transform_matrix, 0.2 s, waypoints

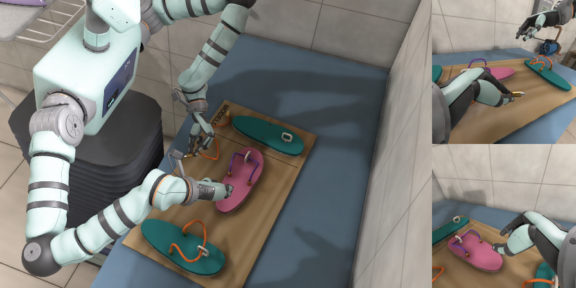R 507 -188 959, -1 71 -71, 100 1 0, 12, tips 13 22 104, 13 57 106, 5 37 62. L 381 -55 872, -15 -75 -64, -98 19 1, 0, tips 14 -31 105, 14 -46 106, 5 -37 56. Base. Camera 683 -774 1874, -20 60 -78, 94 35 3
right matrix: -0.011 1.000 -0.007 0.507 0.707 0.013 0.707 -0.188 0.707 0.003 -0.707 0.959; gripper: 0.012; thumb: 0.013 0.022 0.104; index: 0.013 0.057 0.106; middle: 0.005 0.037 0.062
left matrix: -0.119 -0.982 -0.150 0.381 -0.633 0.191 -0.750 -0.055 0.765 0.006 -0.644 0.872; gripper: 0.000; thumb: 0.014 -0.031 0.105; index: 0.014 -0.046 0.106; middle: 0.005 -0.037 0.056
base: 0.000 0.000 0.000

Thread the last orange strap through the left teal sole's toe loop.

right matrix: -0.011 1.000 -0.008 0.508 0.707 0.013 0.707 -0.189 0.707 0.002 -0.707 0.959; index: 0.012 0.056 0.106
left matrix: -0.204 -0.939 -0.277 0.398 -0.578 0.344 -0.740 -0.039 0.790 0.009 -0.613 0.895; thumb: 0.014 -0.043 0.101; index: 0.016 -0.031 0.101
